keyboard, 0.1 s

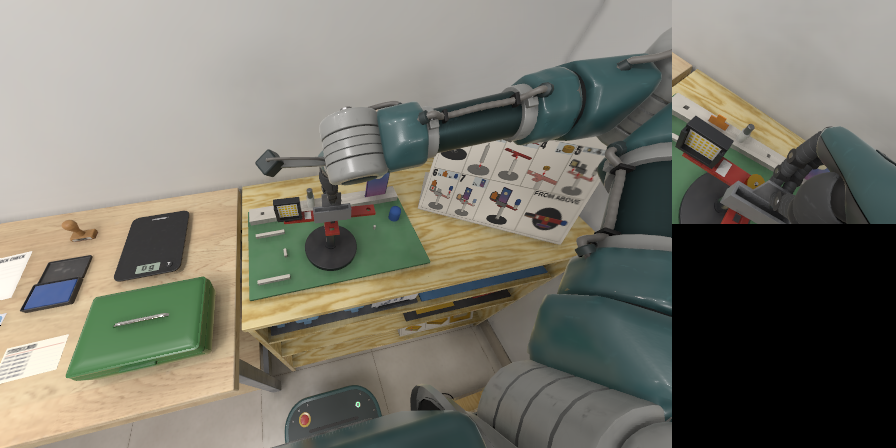R -10 369 347, 0 100 3, -13 -3 99, 0, tips 15 42 124, 24 54 126, 7 55 125, -10 42 56, -22 42 51. Base. Head -13 53. Camera 635, 0 80 60, 100 0 0

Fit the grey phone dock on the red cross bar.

-
